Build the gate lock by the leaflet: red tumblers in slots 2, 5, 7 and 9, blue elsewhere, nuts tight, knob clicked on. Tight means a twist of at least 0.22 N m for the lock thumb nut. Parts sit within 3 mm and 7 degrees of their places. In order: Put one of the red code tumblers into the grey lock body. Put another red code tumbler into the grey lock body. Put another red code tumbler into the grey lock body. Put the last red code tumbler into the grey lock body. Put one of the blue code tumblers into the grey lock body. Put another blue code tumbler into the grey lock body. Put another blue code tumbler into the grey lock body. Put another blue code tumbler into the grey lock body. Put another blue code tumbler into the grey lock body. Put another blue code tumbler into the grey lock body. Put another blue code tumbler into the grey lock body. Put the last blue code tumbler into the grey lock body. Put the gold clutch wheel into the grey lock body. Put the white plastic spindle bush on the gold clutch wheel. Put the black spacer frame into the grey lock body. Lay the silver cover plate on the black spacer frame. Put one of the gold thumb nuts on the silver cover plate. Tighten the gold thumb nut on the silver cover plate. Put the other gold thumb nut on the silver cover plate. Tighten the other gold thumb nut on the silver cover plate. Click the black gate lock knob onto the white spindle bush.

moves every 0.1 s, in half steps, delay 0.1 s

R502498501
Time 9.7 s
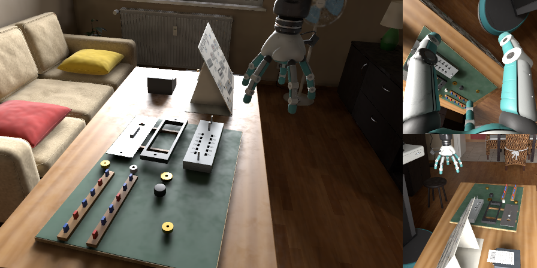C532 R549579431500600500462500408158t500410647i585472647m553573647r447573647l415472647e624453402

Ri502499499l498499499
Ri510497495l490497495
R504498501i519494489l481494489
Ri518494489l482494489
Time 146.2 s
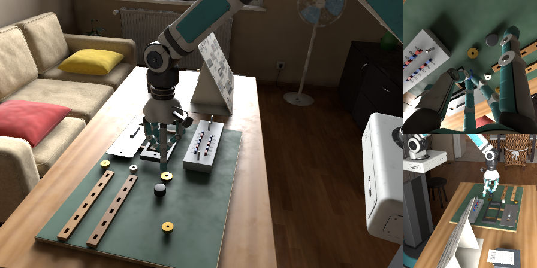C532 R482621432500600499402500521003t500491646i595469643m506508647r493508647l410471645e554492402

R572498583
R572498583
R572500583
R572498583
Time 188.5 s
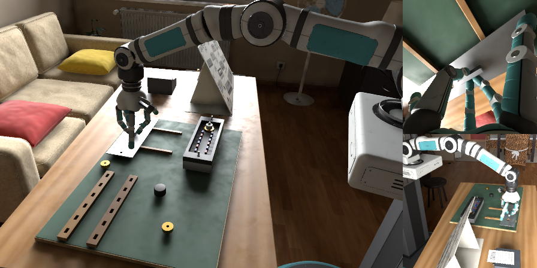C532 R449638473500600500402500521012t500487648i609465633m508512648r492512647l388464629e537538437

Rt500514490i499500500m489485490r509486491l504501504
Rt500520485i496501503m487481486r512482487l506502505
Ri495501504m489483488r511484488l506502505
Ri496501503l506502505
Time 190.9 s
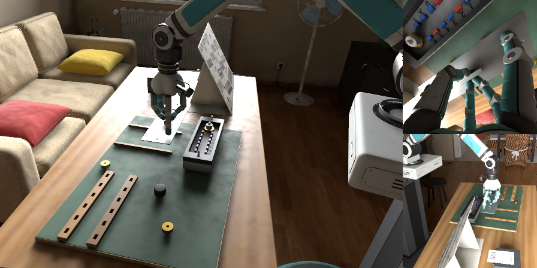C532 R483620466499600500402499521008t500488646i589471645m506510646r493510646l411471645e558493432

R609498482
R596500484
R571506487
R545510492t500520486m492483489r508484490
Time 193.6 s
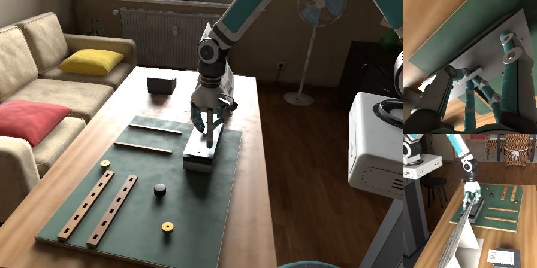C532 R508626462498600500402498521007t500488646i589471645m507509647r494510646l411471645e567485431

hold
R503504500
R503514500
R503514500
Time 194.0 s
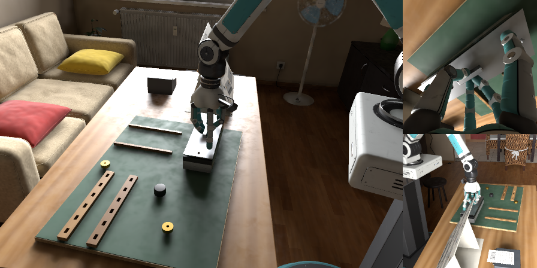C532 R508628462498600500402498521007t500488646i589471645m507509647r494510646l411471645e566486432

hold
Rm494483489r506484490
hold
R503500500t500519488m494486491r506487492
Rt500508496m498494497r502494497
R502498501t500499500m501500500r500501500
hold
R503498500m501500500r500500499
R503498500t500500499m500501499r499500499
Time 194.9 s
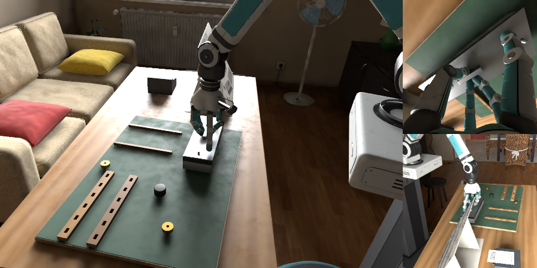C532 R508629462498600500402498521011t500485647i589471645m508511647r493511646l411471645e565487432

Rt500498499m501502499r498501499
Rt500494499i506498497m504506499r496505500l494498497
Rt500492500i513496492m506508499r494508500l488496493
Rt500495501i513496492m505506501r496506501l487496492
Ri513496491m502503501r498503501l487496492
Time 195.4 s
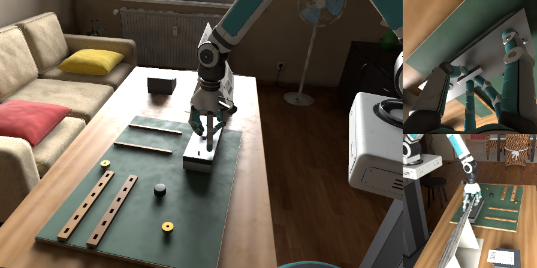C532 R508629462498600500402498521025t500478646i597468641m512517646r488516646l403469641e565486432

Ri511497492l490497493
Ri509497493l492497494
Ri506498495m500499500l494498495
R502486501i504499497
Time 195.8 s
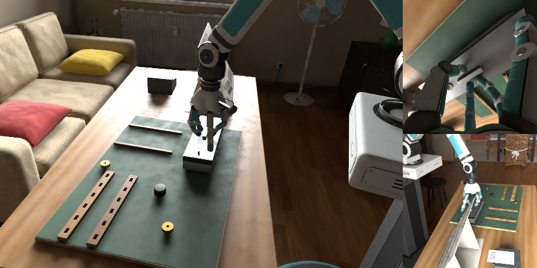C532 R508629462498600500402498521028t500478647i610464632m513518647r487518647l391464632e565486432

R502470501l498499498
R503462500
R503462500
R503474500
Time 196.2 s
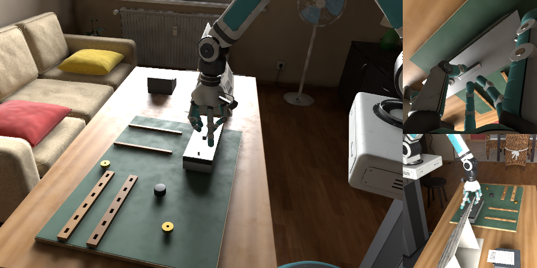C532 R508623462498600500402498521028t500478647i613464629m513518647r487518647l388463630e569483430

hold
R502498501
hold
hold
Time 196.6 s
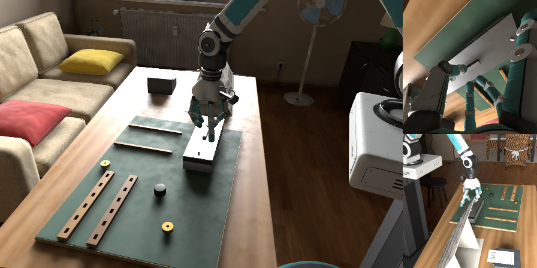C532 R508621462498600500402498521028t500478647i613464630m513518647r487518647l388463629e570483430

Rt500494502i498500502m504506502r496505502l502501502
Rt500474506i490503508m516522506r484521506l510504508
Rt500454505i481506513m529541504r470540504l519507513
Rt500443498i477507514m534547498r466547498l523508514
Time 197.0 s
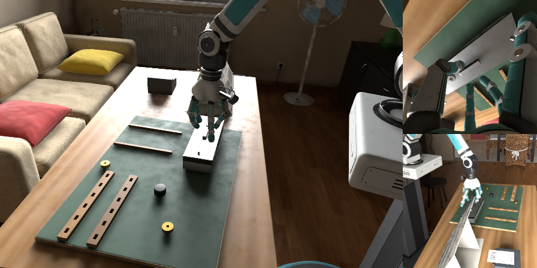C532 R508621462498600500402498521077t500452653i603466637m527537653r473537653l397467637e570483430

Ri482506510m526535494r474536494l518506510
Rt500476494i490503505m514519494l510503505
hold
hold
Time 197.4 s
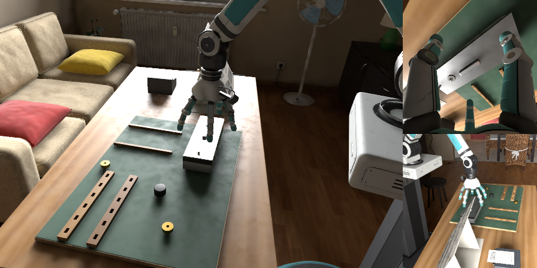C532 R508621462498600500402498521158t500410647i586472646m552572647r448572647l414472646e570483430

R483498492500486500500t500503499i498501500m500500499r500500499l502500500
R462500483500468500500t500511500i495502500m498497500r502497500l505501500
R443502475500450500500t500513500i493503500m496494500r504494500l508502500
R433502472500440500500t500511500i491503500m494492500r506492500l509503500
